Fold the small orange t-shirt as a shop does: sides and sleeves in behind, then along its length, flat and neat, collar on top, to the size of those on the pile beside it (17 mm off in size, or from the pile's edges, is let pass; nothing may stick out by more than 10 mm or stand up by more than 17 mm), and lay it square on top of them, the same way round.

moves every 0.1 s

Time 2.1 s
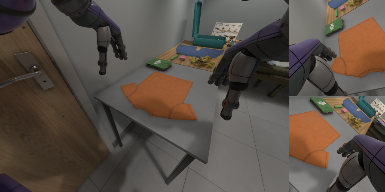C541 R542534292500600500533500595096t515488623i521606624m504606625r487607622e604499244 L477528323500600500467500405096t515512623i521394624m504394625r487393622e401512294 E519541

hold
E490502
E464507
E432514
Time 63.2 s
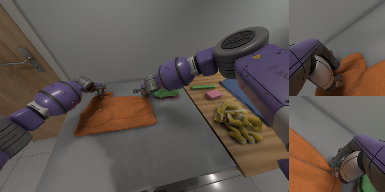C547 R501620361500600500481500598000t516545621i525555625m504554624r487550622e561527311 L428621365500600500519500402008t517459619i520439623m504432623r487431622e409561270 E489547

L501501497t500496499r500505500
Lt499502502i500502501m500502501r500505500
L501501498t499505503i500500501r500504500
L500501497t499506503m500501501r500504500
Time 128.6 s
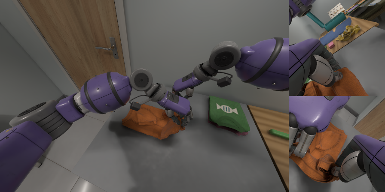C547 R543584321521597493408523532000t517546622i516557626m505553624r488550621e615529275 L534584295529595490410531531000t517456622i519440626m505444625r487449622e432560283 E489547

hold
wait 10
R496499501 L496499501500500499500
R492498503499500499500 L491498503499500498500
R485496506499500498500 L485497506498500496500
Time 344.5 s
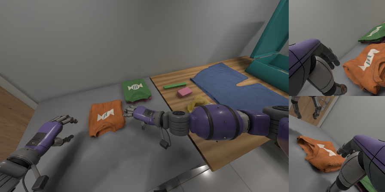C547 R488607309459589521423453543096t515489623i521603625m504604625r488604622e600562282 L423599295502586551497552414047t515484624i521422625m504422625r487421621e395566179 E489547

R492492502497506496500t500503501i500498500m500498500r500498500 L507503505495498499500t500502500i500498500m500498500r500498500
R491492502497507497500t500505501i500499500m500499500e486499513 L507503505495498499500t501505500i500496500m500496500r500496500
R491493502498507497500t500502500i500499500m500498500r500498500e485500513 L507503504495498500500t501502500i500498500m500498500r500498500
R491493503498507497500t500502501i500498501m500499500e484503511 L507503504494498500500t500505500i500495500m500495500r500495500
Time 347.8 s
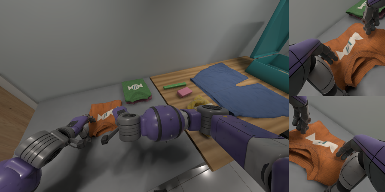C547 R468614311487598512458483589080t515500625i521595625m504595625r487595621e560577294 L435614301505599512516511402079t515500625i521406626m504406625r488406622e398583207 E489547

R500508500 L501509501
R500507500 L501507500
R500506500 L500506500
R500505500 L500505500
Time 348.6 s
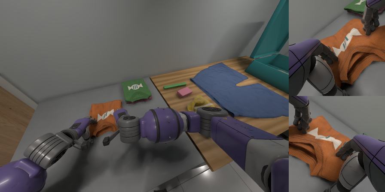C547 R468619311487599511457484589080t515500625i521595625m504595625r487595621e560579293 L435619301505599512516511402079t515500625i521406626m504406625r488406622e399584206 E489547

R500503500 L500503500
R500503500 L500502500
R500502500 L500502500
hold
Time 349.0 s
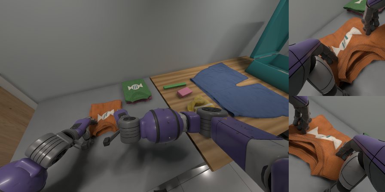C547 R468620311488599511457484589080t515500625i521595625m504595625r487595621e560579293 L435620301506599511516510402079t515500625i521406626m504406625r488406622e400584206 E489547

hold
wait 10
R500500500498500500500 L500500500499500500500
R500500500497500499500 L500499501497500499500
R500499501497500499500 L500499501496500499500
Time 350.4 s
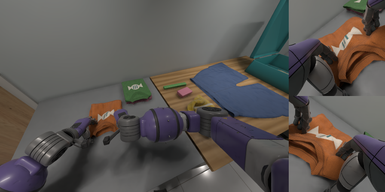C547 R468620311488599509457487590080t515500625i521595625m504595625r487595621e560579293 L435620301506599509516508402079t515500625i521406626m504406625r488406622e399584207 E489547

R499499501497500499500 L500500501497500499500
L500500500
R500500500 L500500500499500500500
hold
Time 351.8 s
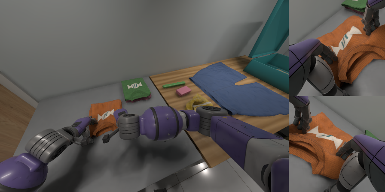C547 R468619311489599507457489590080t515500625i521595625m504595625r487595621e560578294 L435620301507600506517505402080t515500625i521406626m504405625r488406622e399584209 E489547

B492499500
B491498500
B490498500
B490498500
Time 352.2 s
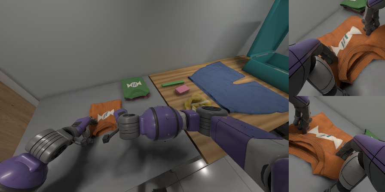C547 R468619311489599507457489590080t515500625i521595625m504595625r487595621e560578294 L435620301507600506517505402080t515500625i521406626m504405625r488406622e399584209 E489547

B490499501
Lm500501500 B490499501
B489498500
B489498500
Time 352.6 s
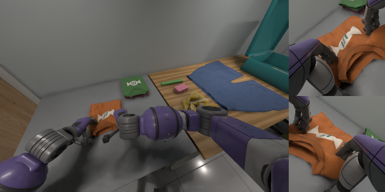C547 R468619311489599507457489590080t515500625i521595625m504595625r487595621e560578294 L435620301507600506517505402079t515500625i521406626m504406625r488406622e399584209 E489547

B490498500
B490499500
B490499500
B491499500
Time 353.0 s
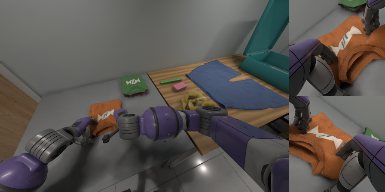C547 R468619311489599507457489590080t515500625i521595625m504595625r487595621e560578294 L435620301507600506517505402079t515500625i521406626m504406625r488406622e399584209 E489547

Lm500502500 B491498500
B492498500
B493499500
B494499500
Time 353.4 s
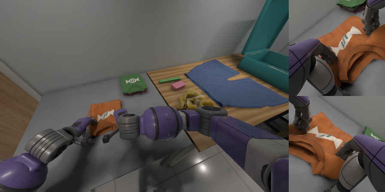C547 R468619311489599507457489590080t515500625i521595625m504595625r487595621e560578294 L435620301507600506517505402079t515500625i521406626m504406625r488406622e399584209 E489547

B495499500
B496499500
Lm499500500 B496500500
hold
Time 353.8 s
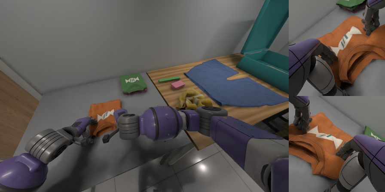C547 R468619311489599507457489590080t515500625i521595625m504595625r487595621e560578294 L435620301507600506517505402079t515500625i521406626m504406625r488406622e399584208 E489547

hold
B499500500
B498499500
Lm501500501
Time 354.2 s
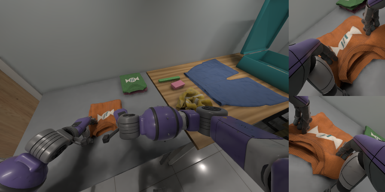C547 R468619311489599507457489590080t515500625i521595625m504595625r487595621e560578294 L435620301507600506516505402079t515500625i521406626m503406625r488406622e399584209 E489547

hold
hold
Lm500501500
hold
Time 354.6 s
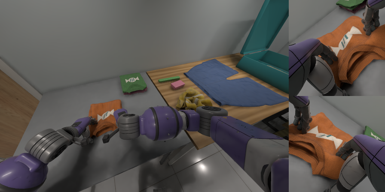C547 R468619311489599507457489590080t515500625i521595625m504595625r487595621e560578294 L435620301507600506517505402079t515500625i521406626m504406626r488406622e399584209 E489547

Lm500500499
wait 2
L500500500
hold
B498500500
B497500500
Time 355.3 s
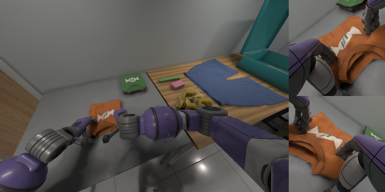C547 R468619311489599506457489590080t515500625i521595625m504595625r487595621e560578294 L435620301507600506517505402079t515500625i521406626m504406625r488406622e399584209 E489547

B496499500
Lm500500501 B495499500
B494499500
B493499500
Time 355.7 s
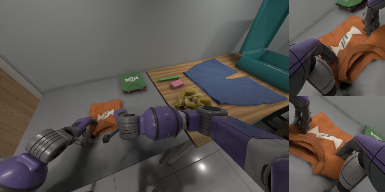C547 R468619311489599507457489590080t515500625i521595625m504595625r487595621e560578294 L435620301507600506517505402080t515500625i521406626m504405626r488406622e399584209 E489547

B492499500
B492499499
B491499499
Lm500502500 B491498500
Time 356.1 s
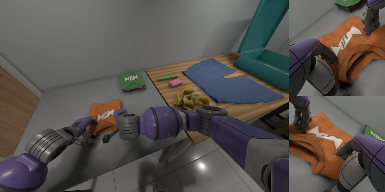C547 R468619311489599507457489590080t515500625i521595625m504595625r487595621e560578294 L435620301507600506517505402080t515500625i521406626m504405626r488406622e399584208 E489547

B490498500
B490498500
B489499500
B489499500
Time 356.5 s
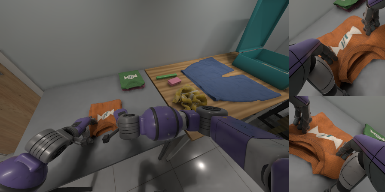C547 R468619311489599507457489590080t515500625i521595625m504595625r487595621e560578293 L435620301507600506517505402079t515500625i521406626m504406626r488406622e399584208 E489547

Lm500501499 B490498499
B490498499
B490498500
B490499500
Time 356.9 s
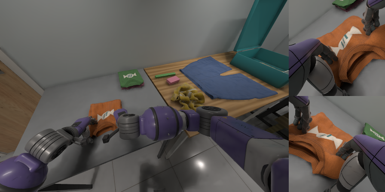C547 R468619311489599507457489590080t515500625i521595625m504595625r487595621e560578294 L435620301507600506517505402079t515500625i521406626m504406625r488406622e399584209 E489547

B491499500
B491499500
Lm501501501 B492499500
B493499499
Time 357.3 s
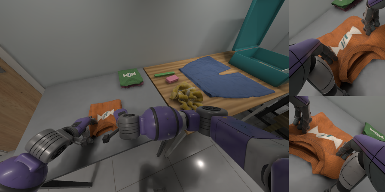C547 R468619311489599507457489590080t515500625i521595625m504595625r487595621e560578294 L435620301507600506517505402079t515500625i521406626m504406625r488406622e399584209 E489547

B494499499
Lm500501500 B494499500
B495499500
hold
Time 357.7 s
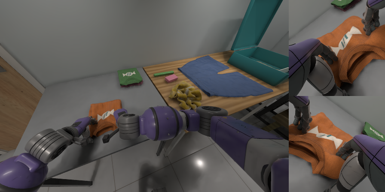C547 R468619311489599507457489590080t515500625i521595625m504595625r487595621e560578294 L435620301507600506517505402079t515500625i521406626m505406625r488406622e399584209 E489547

B498500500
Lm499500500
hold
B499499500
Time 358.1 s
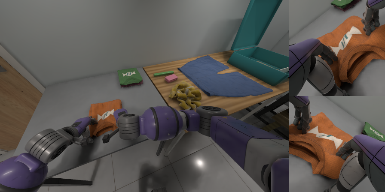C547 R468619311489599507457489590080t515500625i521595625m504595625r487595621e560578294 L435620301507600506517505402079t515500625i521406626m504406625r488406622e399584209 E489547

B498499500
B496499500
B495500500
B494499500
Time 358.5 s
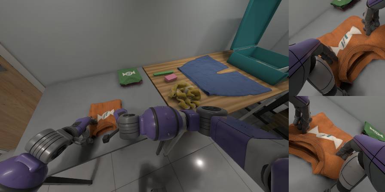C547 R468619311489599507457489590080t515500625i521595625m504595625r487595621e560578294 L435620301507600506517505402079t515500625i521406626m504406625r488406622e399584209 E489547

B493499500
B493499500
B492499499
B491499499
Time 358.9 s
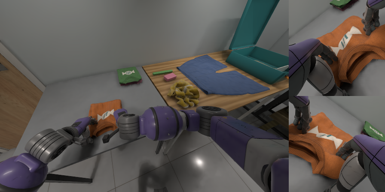C547 R468619311489599507457489590080t515500625i521595625m504595625r487595621e560578294 L435620301507600506517505402079t515500625i521406626m504406625r488406622e399584209 E489547

B490498500
B490498500
B490498500
Lm501501500 B490499500
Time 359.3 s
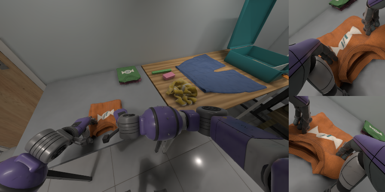C547 R468619311489599507457489590080t515500625i521595625m504595625r487595621e560578294 L435620301507600506517505402079t515500625i521406626m504406625r488406622e399584209 E489547

B489499500
B489498499
B490498499
B490499500
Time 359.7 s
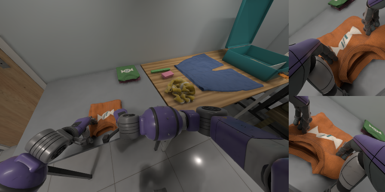C547 R468619311489599507457489590080t515500625i521595625m504595625r487595621e560578294 L435620301507600506517505402079t515500625i521406626m505406625r488406622e399584209 E489547

B490499500
B491499500
Lm499500500 B492498500
B492498500
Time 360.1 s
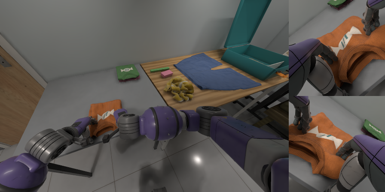C547 R468619311489599507457489590080t515500625i521595625m504595625r487595621e560578294 L435620301507600506517505402079t515500625i521406626m504406625r488406622e399584209 E489547

B493499499
B494500499
B495499500
Lm500501500 B496499500
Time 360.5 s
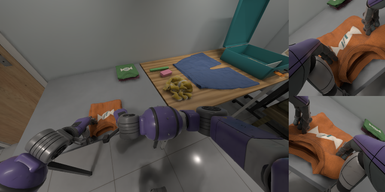C547 R468619311489599507457489590080t515500625i521595625m504595625r487595621e560578294 L435620301507600506517505402079t515500625i521406626m504406625r488406622e399584209 E489547

hold
hold
B499500500
hold
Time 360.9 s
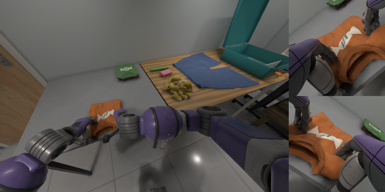C547 R468620311489599506457489590080t515500625i521595625m504595625r487595621e560578293 L435620301507600506517505402079t515500625i521406626m504406625r488406622e399584208 E489547

B497500500
B496499500
B495499500
B494499500
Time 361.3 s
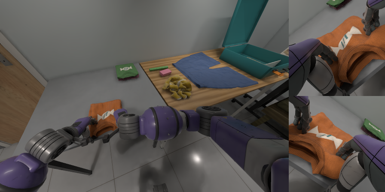C547 R468619311489599507457489590080t515500625i521595625m504595625r487595621e560578294 L435620301507600506517505402079t515500625i521406626m504406625r488406622e399584209 E489547

B492499500
Lm501501501 B491499500
B491499500
B490498500
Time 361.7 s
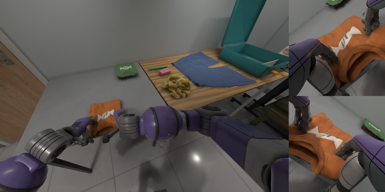C547 R468619311489599507457489590080t515500625i521595625m504595625r487595621e560578294 L435620301507600506517505402079t515500625i521406626m504406626r488406622e399584209 E489547

B490498500
Lm500501500 B490498499
B490499499
Lm499500499 B490499500
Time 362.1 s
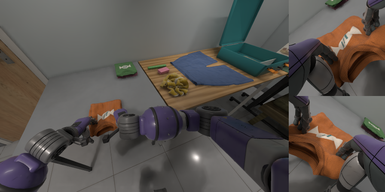C547 R468619311489599507457489590080t515500625i521595625m504595625r487595621e560578294 L435620301507600506517505402079t515500625i521406626m505406626r488406622e399584209 E489547

B490499500
B491498500
Lm500501500 B492498500
B493499500
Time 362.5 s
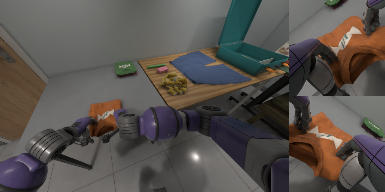C547 R468619311489599507457489590080t515500625i521595625m504595625r487595621e560578294 L435620301507600506517505402079t515500625i521406626m504406625r488406622e399584209 E489547

B494499499
B495499500
B497500500
B498500500
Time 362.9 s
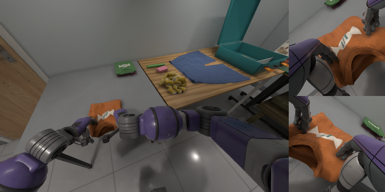C547 R468619311489599507457489590080t515500625i521595625m504595625r487595621e560578294 L435620301507600506517505402079t515500625i521406626m504406625r488406622e399584209 E489547

hold
hold
hold
hold
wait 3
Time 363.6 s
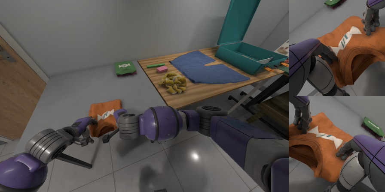C547 R468619311489599507457489590080t515500625i521595625m504595625r487595621e560578294 L435620301507600506517505402079t515500625i521406626m504406625r488406622e399584209 E489547

R500501500502500501500 L500501500503500501500
R500503499505501502500 L500503499506501502500
R500504498508501502500 L500504498508501502500m500501501
R500504498510500503500 L500505498510501503500
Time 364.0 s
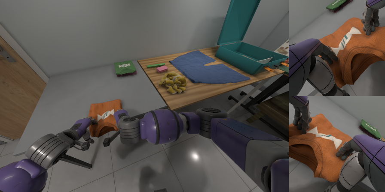C547 R468620311487598514458482589080t515500625i521595625m504595625r487595621e560580292 L435621301505599514515513402079t515500625i521406626m504406625r488406622e400584204 E489547

R500505499511500503500 L501506499512500503500
R501507500512500504500 L501507499513500504500
R500507500513500504500 L500507499514500504500m501499500
R501508500514500504500e503508491 L500507499515500505500
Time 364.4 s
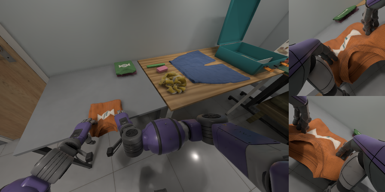C547 R468623312482593531460464584080t515500625i521595625m504595625r487595621e562584288 L435623301499594533514533406079t515500625i521406626m504407626r488406622e405587195 E489547

R500507500515500505500e502507492 L500507500516500505500
R500508500515500505500 L500509501516500505500m500499499
R499507501515500505500 L500508501516499505500
R499507501514500504500 L499507501516499505500
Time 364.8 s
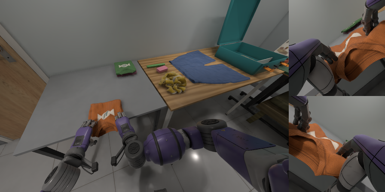C547 R468625313475583550463444574080t515500625i521595625m504595625r487595621e563587284 L435626302493584554511554417079t515500625i521406626m505406625r488406622e420592184 E489547

R500507501514500504500 L499507501515500505500m499500500
R500506502513500504500 L499507502514500504500
R500506502512500504500e495504496 L500506502512500504500
R500505502510500503500 L500505502510500503500
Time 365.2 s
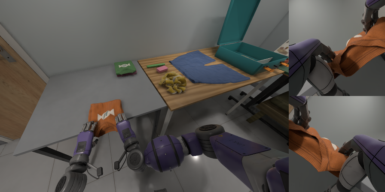C547 R467627314471570565467429562080t515500625i521595625m504595625r487595621e561590281 L434628303488570570507571430079t515500625i521406626m504405625r488406622e445598180 E489547

R499504502508500503500 L500505502509500503500
R499503501506500502500 L500504501507500502500
R500502501504500501500 L500502501504500501500
hold
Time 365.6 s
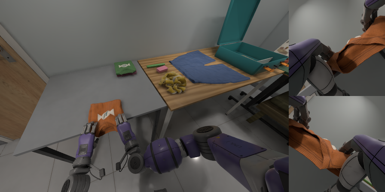C547 R467628315469562572469422554080t515500625i521595625m504595625r487595621e560592279 L434629304486563577505578437080t515500625i521406625m504405625r488406622e461600184 E489547

hold
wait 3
Ri500499500
Li499500500
R500500500 L500500500e497500499
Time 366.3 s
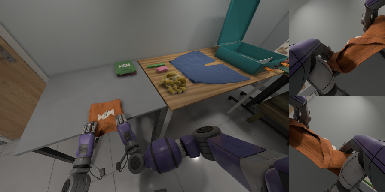C547 R467628315469562572469422554080t515500625i521594625m504595625r487595621e560592279 L434629304486562577505578438080t515500625i521406625m504405625r488406622e461600184 E489547

Le490500497
Le486499496
Le486499496
Li501501499e488499497
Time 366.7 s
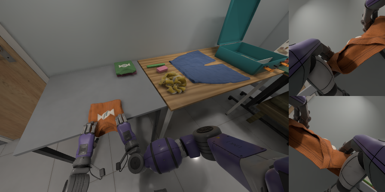C547 R467628314469562572469422554080t515500625i521594625m504595625r487595621e560592279 L434629304486562577505578438080t515500625i520406625m504405625r488406622e456600182 E489547

Le490499498
Le490499498
Le491499498
Li500500501e491499498
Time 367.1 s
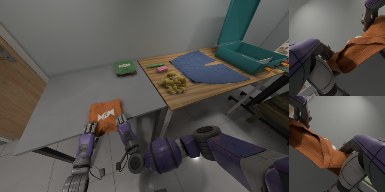C547 R467628314469562572469422554080t515500625i521594625m504595625r487595621e560592279 L434629304486562577505578438080t515500625i521406624m504405625r488406622e452600181 E489547

Le491499499
L500500500e491499499
Le491499499
Le490499499
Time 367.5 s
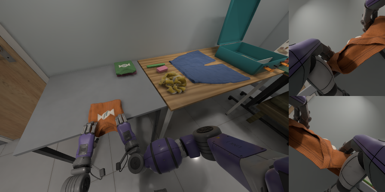C547 R467628314469562572469422554080t515500625i521594625m504595625r487595621e560592279 L434629304486562577505578438080t515500625i521406625m504405625r488406622e448599181 E489547

Li500501500e490499499
R500500500501500500500i500501500 L500501500502500501500
R500501501503500501500i500498500m500498500r500498500 L500502501504500501500t500499500i500502500m500502500r500501500
R499502502506500502500t500501500m500499500r500494500 L500502502505500502500t500497500i500502500r500506500
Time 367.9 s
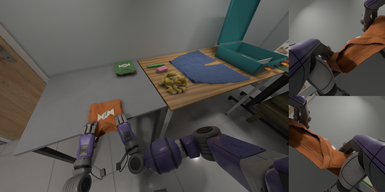C547 R467628315468559574470420552079t515500625i521593625m504594625r487594621e560592279 L434629304485559579504580441078t515500625i521407625m504406625r488406622e445599181 E489547

R499503503508500502500t500508501i500494501m500497500r500494500 L499502503507500502500t500499500m500501500r500501500
R499502503509500503500t500502500i500497500m500496500r500497500 L499502504509500503500t500499500i500502500m500501500r500503500
R499501503509500503500t500502499i500496500m500495500r500498500 L499501504509500503500t500490500i500507500m500504500r500504500
R498501503509500503500t500500499m500495500r500498500 L499501504509500503500t500497500i500504500r500504500
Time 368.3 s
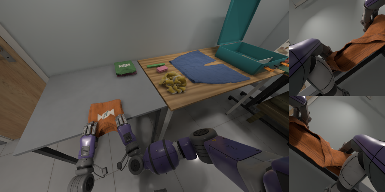C547 R467629316466549580473413542072t515503625i521590625m504590625r487590621e557593278 L434629306483549585501587450073t515496625i521409625m504408625r488410622e441600184 E489547

R498501503508500502500t500502500i500496500m500495500r500496500 L500501504509500502500t500496500i500505500m500505500r500503500
R499501503508500502500t500505500i500496500m500496500 L499501503508500502500t500498500i500504500m500505500r500503500
R499500503507500502500t500507500m500499500r500495500 L500500503507500502500t500496500m500501500r500504500
R499499503506500502500t500500499i500499500m500499500r500499500 L500499502505500502500t501485499i500509500m500504500r500504500
